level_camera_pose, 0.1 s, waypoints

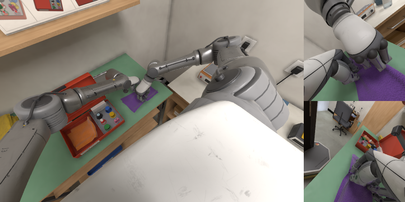R -53 683 418, 1 100 1, -76 1 -65, 0, tips 17 42 135, 24 61 134, 7 56 136, -11 45 61. L -107 683 482, 0 100 -1, -76 -1 -65, 0, tips 17 -41 135, 27 -54 136, 7 -55 135, -11 -46 61. Base. Head -40 60. Camera 711, 0 87 50, 100 0 0
R487671354501600501424501435000t500500500i500500500m500500500r500500500 L473671370500600499424499435000t500500500i500500500m500500500r500500500 B500500500 E500500

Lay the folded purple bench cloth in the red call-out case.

R487668354501600501424501435000t502519493i500496499m499489495r499502499 L473668370500600499424499435000t503479492i496511495m499509495r500501501 E502499
